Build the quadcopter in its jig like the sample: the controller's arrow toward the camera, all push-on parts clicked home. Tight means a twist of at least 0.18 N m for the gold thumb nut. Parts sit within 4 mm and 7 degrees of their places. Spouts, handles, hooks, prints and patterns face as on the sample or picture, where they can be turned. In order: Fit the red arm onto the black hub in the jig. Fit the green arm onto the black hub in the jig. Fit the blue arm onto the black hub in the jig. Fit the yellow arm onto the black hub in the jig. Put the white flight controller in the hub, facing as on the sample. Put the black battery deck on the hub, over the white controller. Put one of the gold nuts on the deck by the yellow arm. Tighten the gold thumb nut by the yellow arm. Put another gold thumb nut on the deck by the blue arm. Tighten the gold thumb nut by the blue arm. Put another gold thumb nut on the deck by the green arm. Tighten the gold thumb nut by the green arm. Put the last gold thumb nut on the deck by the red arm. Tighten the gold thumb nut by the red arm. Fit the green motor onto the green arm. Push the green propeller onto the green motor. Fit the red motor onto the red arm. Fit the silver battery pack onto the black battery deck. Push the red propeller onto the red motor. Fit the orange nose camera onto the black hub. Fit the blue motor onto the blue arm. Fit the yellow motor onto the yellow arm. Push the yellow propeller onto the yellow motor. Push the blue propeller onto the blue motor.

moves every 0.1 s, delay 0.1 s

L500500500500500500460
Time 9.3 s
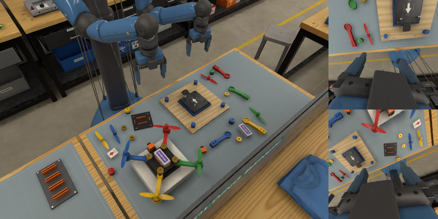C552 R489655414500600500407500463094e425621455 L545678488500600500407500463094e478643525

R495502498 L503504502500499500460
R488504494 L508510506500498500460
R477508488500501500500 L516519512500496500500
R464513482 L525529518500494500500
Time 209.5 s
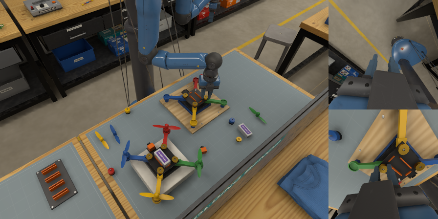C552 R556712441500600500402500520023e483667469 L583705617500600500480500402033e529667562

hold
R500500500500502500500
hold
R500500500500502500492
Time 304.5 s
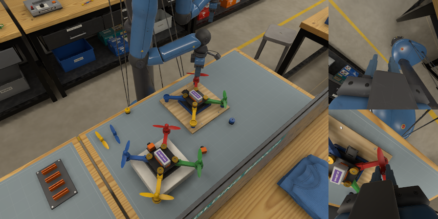C552 R548708479500600500514500599017e472665460 L583705617500600500480500402033e529667562

R500502500500499500500
R499504501
R499505501
R500505500
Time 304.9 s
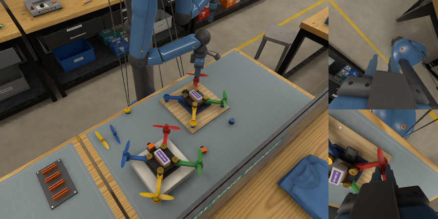C552 R548709480500600500513500599017e472665460 L583705616500600500480500402033e529667562

R500504500
R500504500
R500505500
R500505500
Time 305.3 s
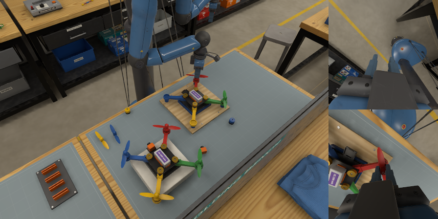C552 R548711480500600500513500599017e472665460 L583705616500600500480500402033e529667562

hold
R500500500
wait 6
R500504500
R500507500
R500511500
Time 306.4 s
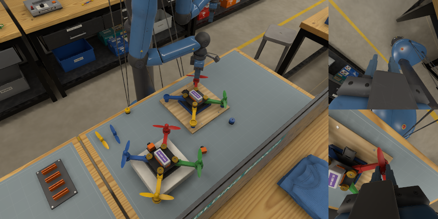C552 R548712480500600500513500599017e472665460 L583705617500600500480500402033e529667562

R500514500
hold
R499512500
R499506500
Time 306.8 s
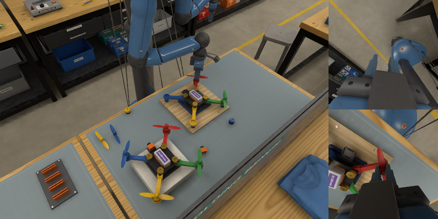C552 R548712479501600500514500599017e472665459 L583705617500600500480500402033e529667561

R499501500
R499499500
hold
hold
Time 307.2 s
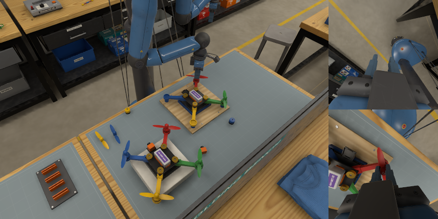C552 R548712479501600500513500599017e471665459 L583705616500600500480500402033e529668562

R500500500500499501500
hold
R500500500500500501500
R500500500500500500531
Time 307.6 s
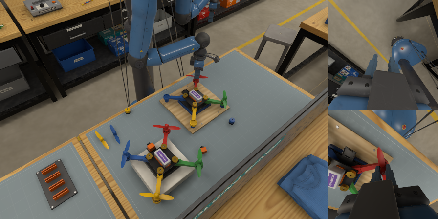C552 R548712479500600500513500599017e471665460 L583705617500600500480500402033e529667562

hold
hold
hold
hold
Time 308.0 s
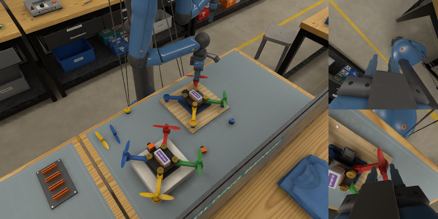C552 R548712479500600500513500599048e471665459 L583705616500600500480500402033e529667562

hold
R500498500
R500491500
R501482499500501500500
R504472490500503496500
